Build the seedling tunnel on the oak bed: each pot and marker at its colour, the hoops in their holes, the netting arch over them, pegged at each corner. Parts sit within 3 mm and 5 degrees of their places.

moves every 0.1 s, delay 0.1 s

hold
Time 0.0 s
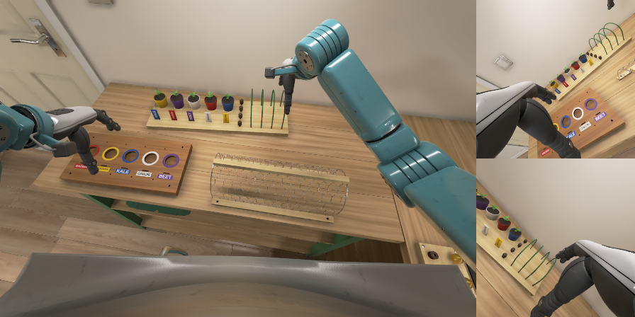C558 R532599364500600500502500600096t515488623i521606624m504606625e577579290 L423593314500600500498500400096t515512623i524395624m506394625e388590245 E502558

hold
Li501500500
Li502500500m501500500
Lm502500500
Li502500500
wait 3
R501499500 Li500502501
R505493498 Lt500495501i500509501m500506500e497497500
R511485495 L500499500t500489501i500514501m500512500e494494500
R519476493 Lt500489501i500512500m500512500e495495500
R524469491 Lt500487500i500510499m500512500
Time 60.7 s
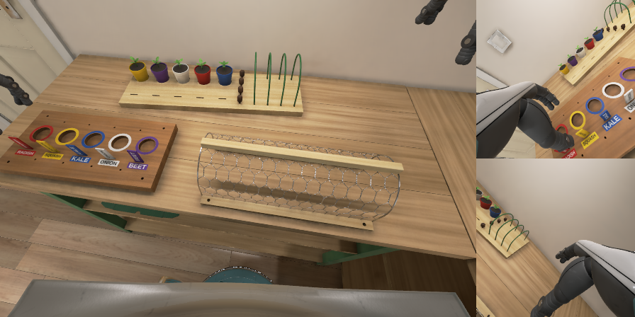C558 R578541331500600499502501600096t515488623i521606624m504606625e616545276 L383574320501600504488504401064t515493625i524414626m506414625e366516224 E502558

R500519500e505518503 L500519500e503512501
R500519499e505519502 L500520500e504512500
R500518499e504518503 L500518499e504513500
R501513499501500500500e503516505 L500513499e504512498
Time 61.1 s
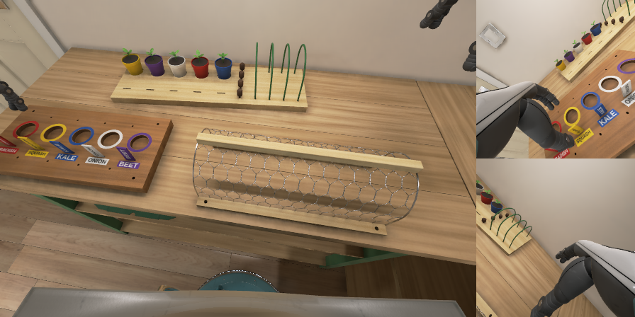C558 R578540327500600499502501600096t515488623i521606624m504606625e618544273 L383573315501600504488504401064t515493625i524414626m506414625e367513220 E502558

R500506498e502510505 L500506499e504508498
L500501499501500500500
hold
hold
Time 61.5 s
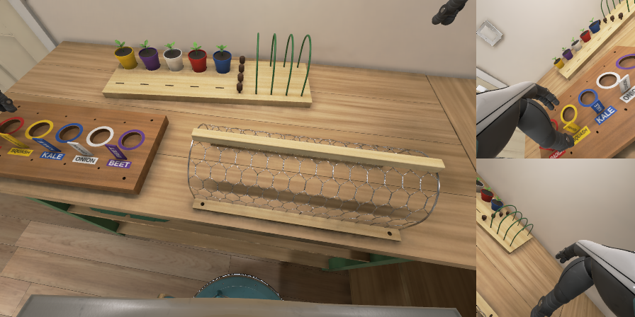C558 R578537323500600500502500600096t515488623i521606624m504606625e619541271 L383570311501600505488505401064t515493625i524414626m506414625e368509215 E502558

hold
hold
E509493
E532474
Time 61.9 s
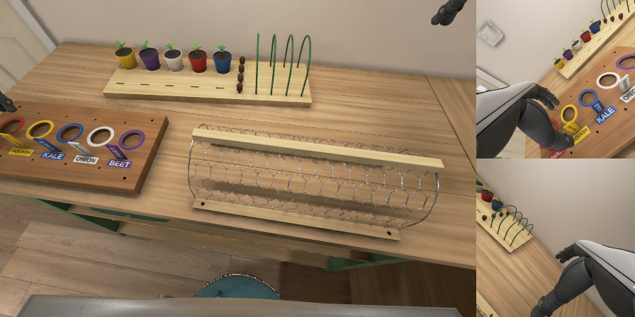C558 R578537323500600500502500600096t515488623i521606624m504606625e619542272 L383570312501600505488505401064t515493625i524414626m506414625e368510215 E502558

E563450
E585433
R500500500 E587431
E567446
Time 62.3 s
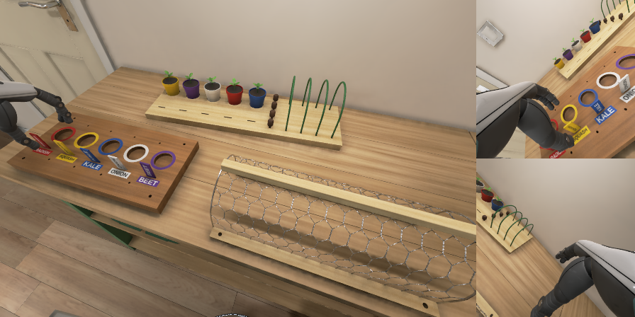C548 R596541301500600500524500597096t515488623i521606624m504606625e625545242 L403574332502600505467505406064t515493625i524414626m506414625e368513242 E514548

hold
hold
hold
hold
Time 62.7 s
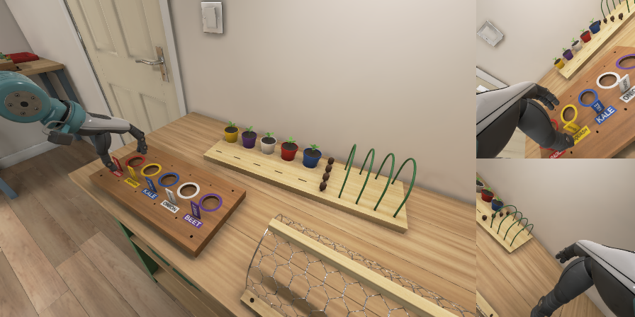C537 R610545276500600500545500589096t515488623i521606624m504606625e625549211 L429578349503600504446505416064t515493625i524414626m506414625e374517269 E527538

hold
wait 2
L507500506500498500500
L516499513499496500500
L526499521499493500500
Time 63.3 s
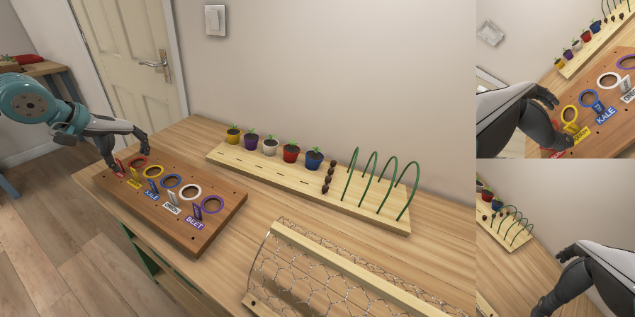C537 R610545275500600500545500589096t515488623i521606624m504606625e625549211 L431578351503600504447505415064t515493625i524414626m506414625e375518271 E527537

L533499527499491501500
L532499526500491500500
L525499523500491500500e519582543
Re500500499 L523498521500492500500e530577541
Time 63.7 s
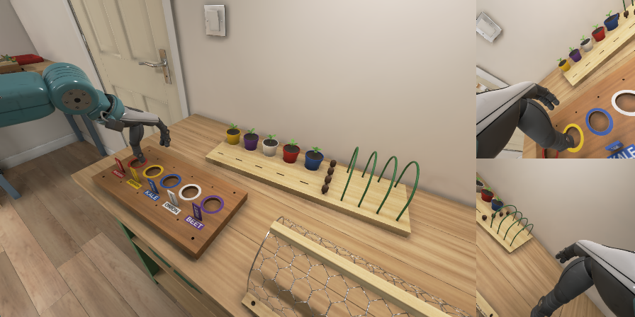C537 R610545275500600500545500589096t515488623i521606624m504606625e624549211 L443578360502600503457503410064t515493625i524414626m506414625e378534288 E527537

L530497525500491500500e544558543
L538498530499490501500
L542496533499489501500
L542496533500489501500
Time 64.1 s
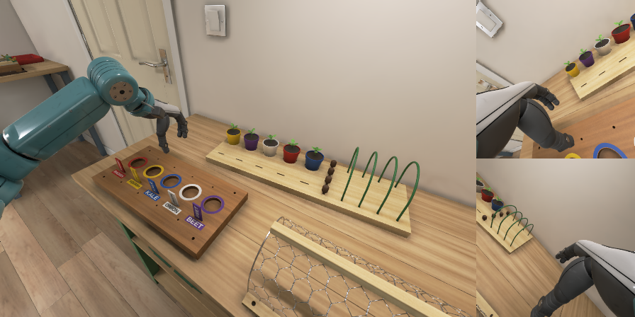C537 R610545275500600500545500589096t515488623i521606624m504606625e624549210 L455577371502600501470502405064t515493625i524414626m506414625e395560306 E527537

L542497533500489501500
L542497533500488501500
L542497533500488501500
L541498534500489501500
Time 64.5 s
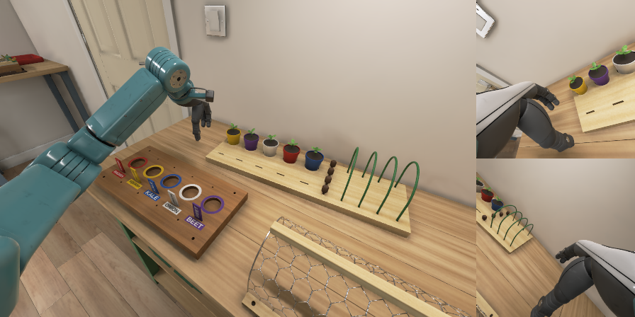C537 R610545275500600500545500589096t515488623i521606624m504606625e625549211 L473576386501600500487500401064t515493625i524414626m506414625e420562320 E527537

L539500533501489500500
L536502531501489500500
L528505524501492500500
L518507516501495500500
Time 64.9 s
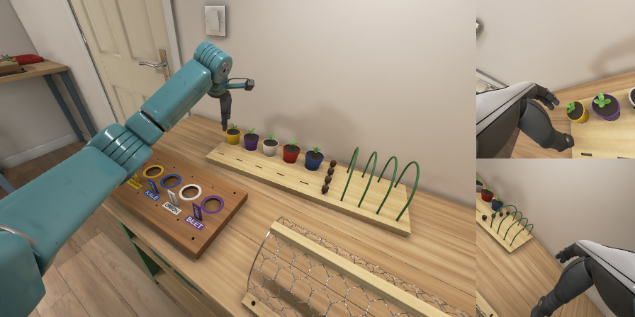C537 R610545275500600500545500589096t515488623i521606624m504606625e625549211 L489576399501600499504499400064t515493625i524414626m506414625e445555325 E527537

L508506509501497500500
hold
hold
hold
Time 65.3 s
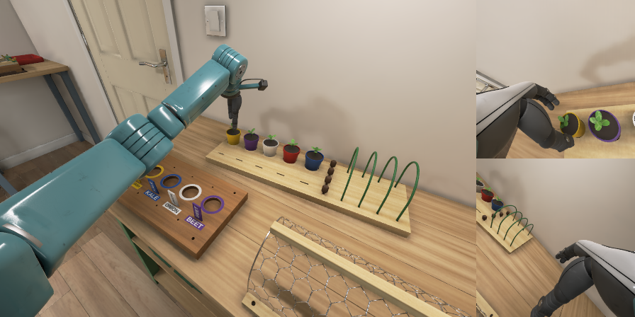C537 R610545275500600500545500589096t515488623i521606624m504606625e624549211 L494578404500600499510499400064t515493625i524414626m506414625e453552325 E527537

hold
L500508501
L500517502
L500523501
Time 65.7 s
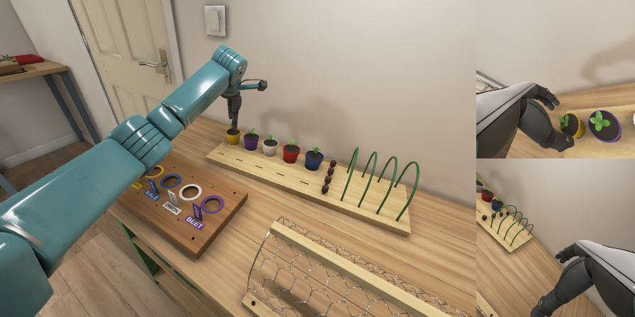C537 R610545275500600500545500589096t515488623i521606624m504606625e625549211 L494579404501600499509499400064t515493625i524414626m506414625e453553325 E527537

L500525500
L500522500
L500517500
L500510500
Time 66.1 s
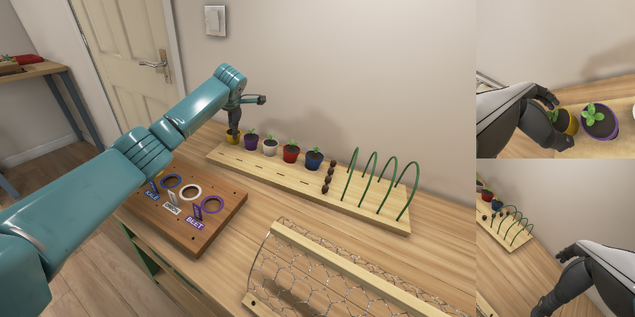C537 R610545275500600500545500589096t515488623i521606624m504606625e625549211 L494588404500600499509499400064t515493625i524414626m506414625e452558324 E527537

hold
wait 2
Lt500495500i500504500m500505500
hold
Li500504500m500505500
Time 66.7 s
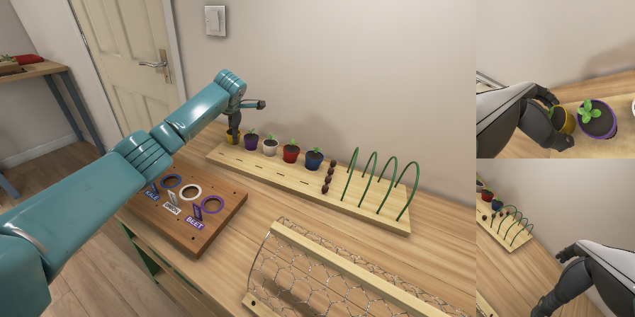C537 R610545275500600500545500589096t515488623i521606624m504606625e625549211 L494591404501600499509499400063t515492625i524414626m506414625e452559324 E527537

Lt500496500i500505500m500505500
Lt500496500i500505500m500505500
Lt500496500i500505500m500505500
Lt500496500i500505500m500505500
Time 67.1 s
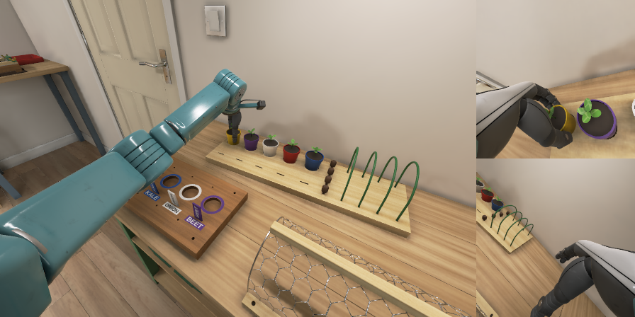C537 R610545275500600500545500589096t515488623i521606624m504606625e625549211 L494591404501600499509499400050t515486625i524421626m506422625e452559324 E527537

Lt500496500i500505500m500505500
Lt500496500i500505500m500505500
Lt500501500i500506500m500499500
Lt500498500i500501500m500501500
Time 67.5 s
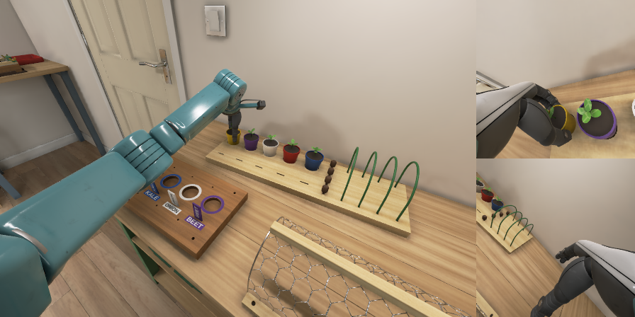C537 R610545275500600500545500589096t515488623i521606624m504606625e625549211 L494591404501600499509499400044t515485625i524426626m506426626e452559324 E527537

Lt500494499i500502499m500503499
Lt501488499i499503499m500505499
Lt501487498i499505499m500505498
L500496500
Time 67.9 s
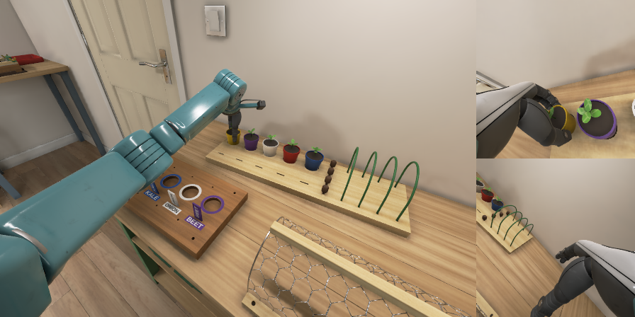C537 R610545275500600500545500589096t515488623i521606624m504606625e625549211 L494591404501600499509499400043t515484625i524427625m506426625e452559324 E527537

L499489500i499506499m500507498
L495484496
L487486490
L476490483500501500500
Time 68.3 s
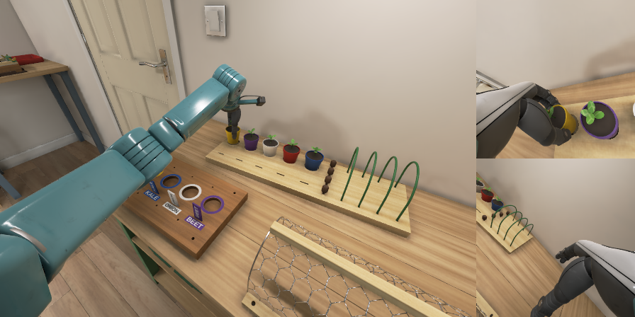C537 R610545275500600500545500589096t515488623i521606624m504606625e624549211 L492586403501600499509499400042t515483624i524427625m506426625e448559324 E527537

L467494476
L462497472500501501500
L460499470500502501500
L459500469
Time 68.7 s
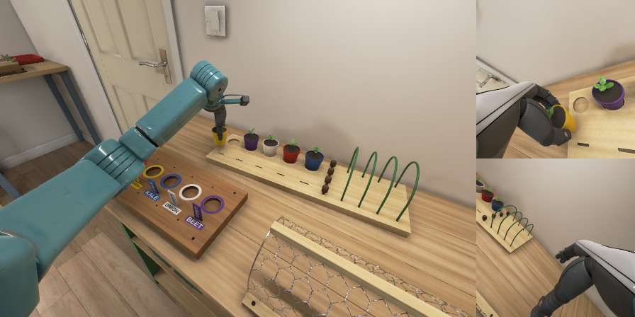C537 R610545275500600500545500589096t515488623i521606624m504606625e625549211 L479584392500600500508500400042t515483624i524427625m506426625e429566321 E527537

L459500469499501500500e450505484
L459500470499501500500
L459500470499501500500
L459501470499501500500
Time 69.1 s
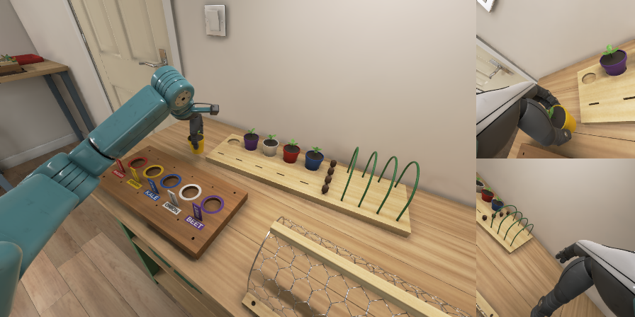C537 R610545275500600500545500589096t515488623i521606624m504606625e625549211 L464584381500600501506501400042t515483624i524427625m506426625e413568315 E527537

L459501470499501500500
L460500471499501500500
L461500472499501500500
L468500476500501500500e458448465
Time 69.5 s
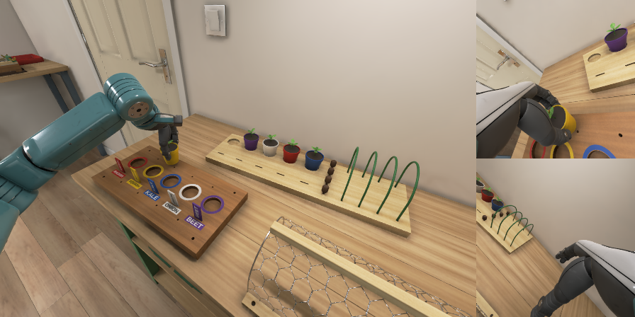C537 R610545275500600500545500589096t515488623i521606624m504606625e625549211 L446584368500600500505500400042t515483624i524427625m506426625e392563303 E527537

L478499483e470434472
L488499490e485442481
L495500496499500500500e495470492
Le500492499
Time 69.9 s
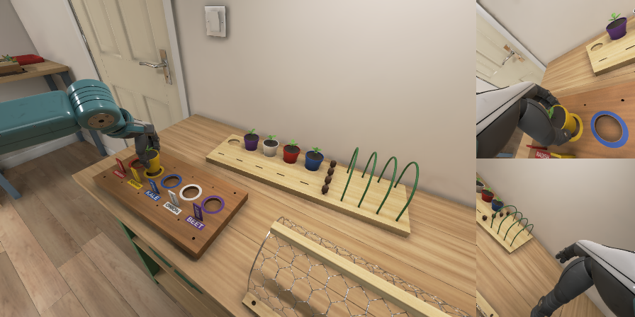C537 R610545275500600500545500589096t515488623i521606624m504606625e625549211 L437585360500600500503500400042t515483624i524427625m506426625e379539291 E527537

hold
hold
hold
L501503501500500499500
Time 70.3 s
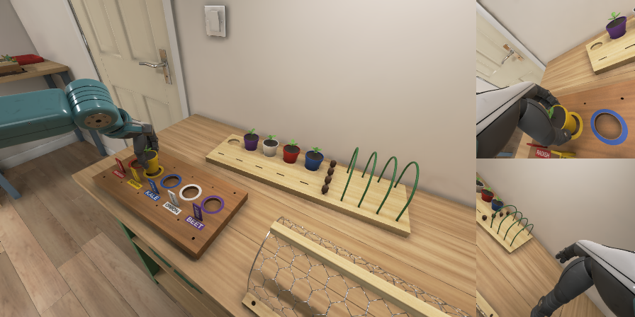C537 R610545275500600500545500589096t515488623i521606624m504606625e624549211 L436585360500600500504500400042t515483624i524427625m506426625e379537290 E527537

L501506502
L501507501t499488498m500506499
L500507500
L500506500
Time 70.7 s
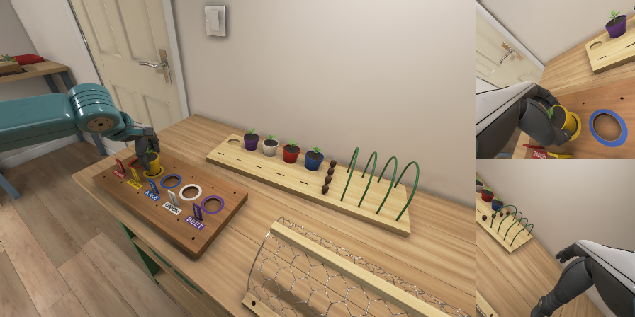C537 R610545275500600500545500589096t515488623i521606624m504606625e625549210 L437587361501600500503500400042t515483624i524427625m506426625e379538290 E527537

L500505500
L500505500
L500504500
hold
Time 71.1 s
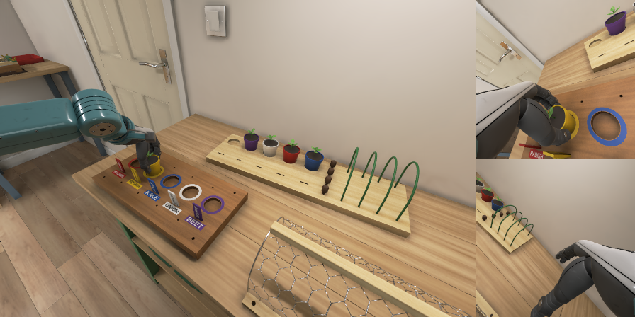C537 R610545275500600500545500589096t515488623i521606624m504606625e625549211 L437590361501600500504500400042t514483624i524427625m506426625e379539290 E527537

L500501500t501489498
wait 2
Lt501494500i500503500m500503500
Lt500500501i500500501m500500501
Lt500501500i500499500m500499500
Lt500501500i500498500m500498500
Lt500502499i500497499m500498499
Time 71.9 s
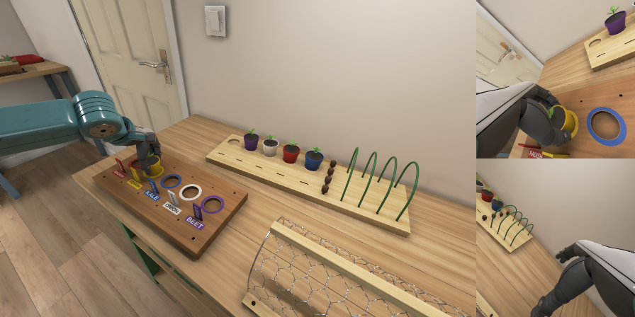C537 R610545275500600500545500589096t515488623i521606624m504606625e625549211 L437590361501600500504500400045t514485624i524426626m506425626e379539290 E527537

Lt500503500i500497500m500497500
Lt500508500i500491500m500491500
Lt501507500i500490500m500490500
hold
hold
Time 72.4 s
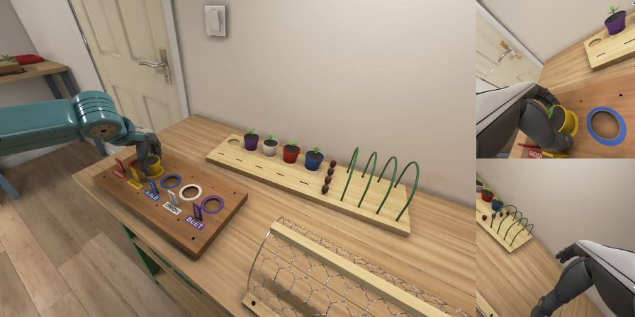C537 R610545275500600500545500589096t515488623i521606624m504606625e625549211 L437590361501600500504500400061t514492624i524416626m506416626e379539290 E527537

Li500498500
hold
L500495500
L500486500
L500477500
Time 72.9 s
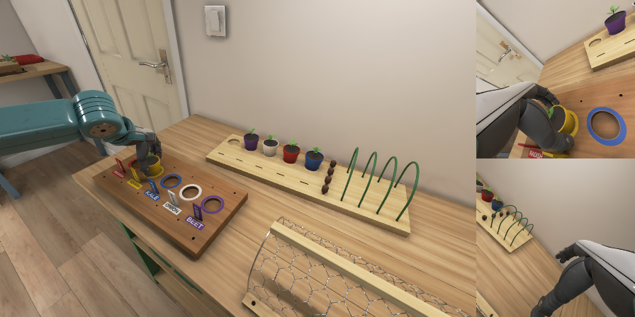C537 R610545275500600500545500589096t515488623i521606624m504606625e625549211 L437589361501600500504500400065t515493624i524414625m506413626e379539290 E527537

L500470500
L503471502500502500500e505527508
Re500501500 L508479504500505500500e512538515
L518487508500509500500
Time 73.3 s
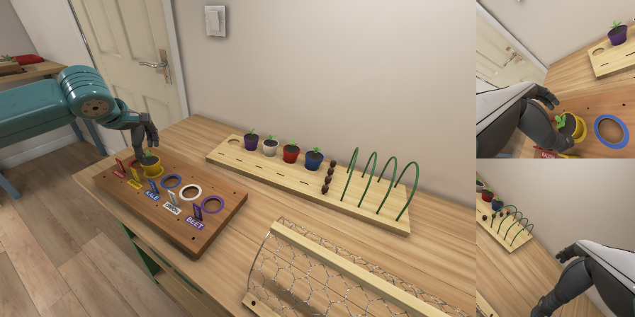C537 R610546275500600500545500589096t515488623i521606624m504606625e625549210 L437578361501600500503500400065t515493624i524414625m506413626e380544292 E527537

L529494514500513500500
L537495517500517501500
L540497518500518501500
L541499519501518500500
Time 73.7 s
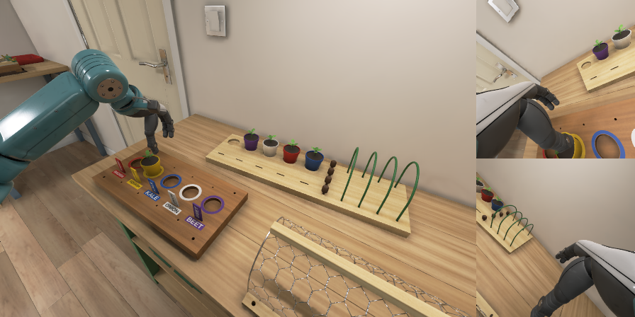C537 R610545275500600500545500589096t515488623i521606624m504606625e625549211 L448574366501600499484500401065t515493624i524414625m506413626e392559303 E527537

L541500519501518500500
L541500519500518500500
L541500519500518499500
L541501519501518499500
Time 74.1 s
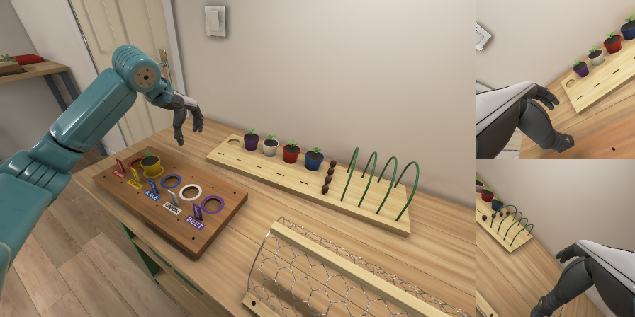C537 R610545275500600500545500589096t515488623i521606624m504606625e625549211 L465574374500600499459499409065t515493624i524414625m506413626e408564314 E527537

L541501519501518500500
L541500519501518500500
L540500519501518500500
L540501519501518500500
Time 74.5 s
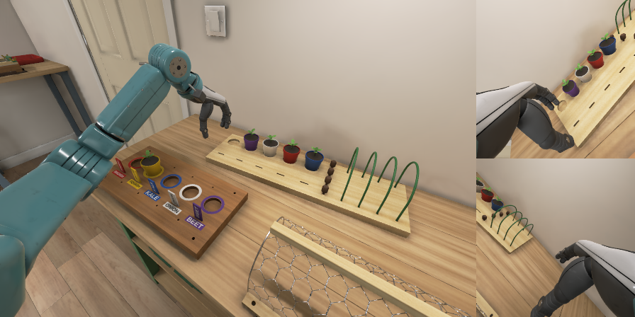C537 R610545275500600500545500589096t515488623i521606624m504606625e624549211 L483574383500600499436500423065t515493624i524413625m506413626e424562321 E527537

L540501519500518500500
L539503519500518499500
L537505518501517499500
L530507514501513500500
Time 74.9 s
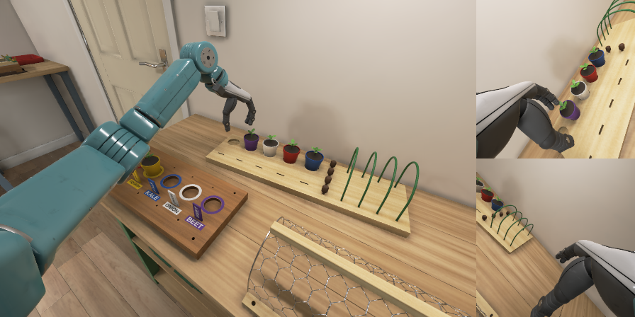C537 R610545275500600500545500589096t515488623i521606624m504606625e624549211 L500574391500600499417499444065t515493624i524413625m506413626e443554325 E527537

L519507509501509500500
L509507505501505500500
hold
hold
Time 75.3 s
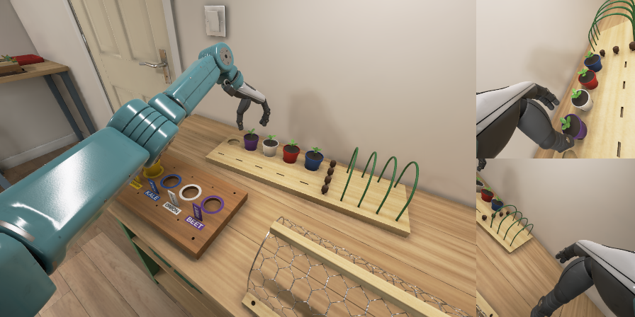C537 R610545275500600500545500589096t515488623i521606624m504606625e624549211 L510577395500600500410500457065t515493624i524413625m506413626e458545325 E527537

L500500500500500500500
L500500500
hold
hold
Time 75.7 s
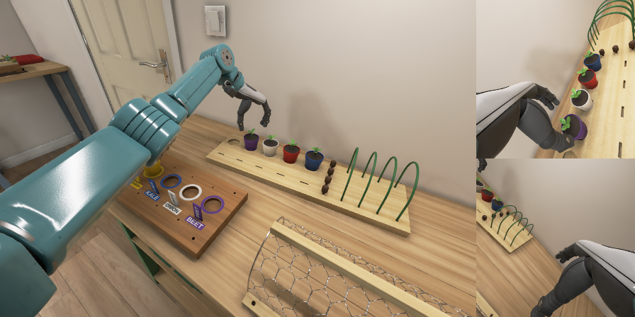C537 R610545275500600500545500589096t515488623i521606624m504606625e624549211 L510577395500600500410500457065t515493624i524413625m506413626e458545325 E527537

L499508500
L498517499
L498524499
L500525500
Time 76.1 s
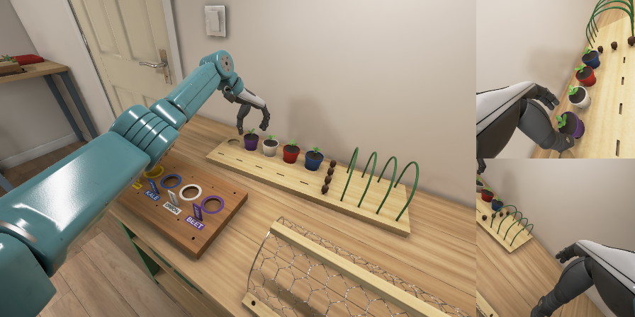C537 R610545275500600500545500589096t515488623i521606624m504606625e624549211 L509582395500600500410500457065t515493624i524413625m506413626e457548325 E527537

L500522500
L500517500
L500510500
hold
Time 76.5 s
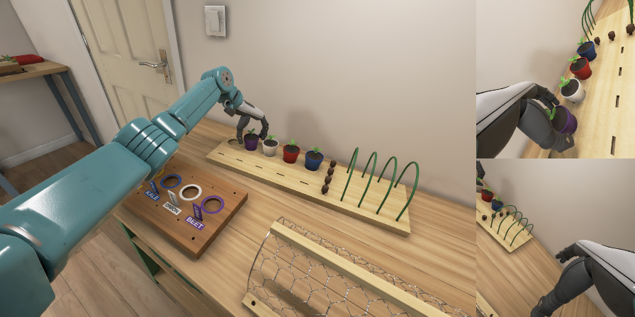C537 R610545275500600500545500589096t515488623i521606624m504606625e625549211 L509591395500600500410500457065t515493624i524413625m506413626e456554324 E527537

hold
hold
Lt500494500i500505500m500505500
hold
Lt500494500i500505500m500505500
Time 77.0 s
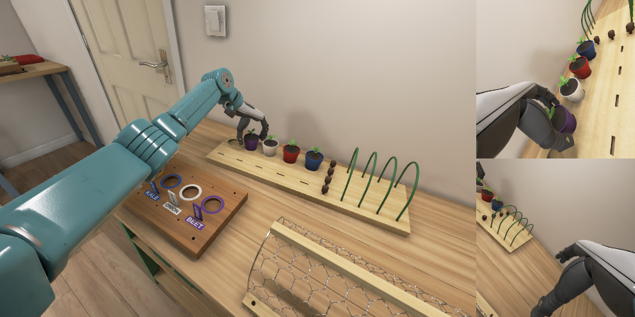C537 R610545275500600500545500589096t515488623i521606624m504606625e624549211 L509591395500600500410500457061t515491624i524416625m506415626e456554324 E527537

Lt500495500i500505500m500505500
Lt500496500i500505500m500505500
Lt500496500i500505500m500505500
Lt500496500i500505500m500506500
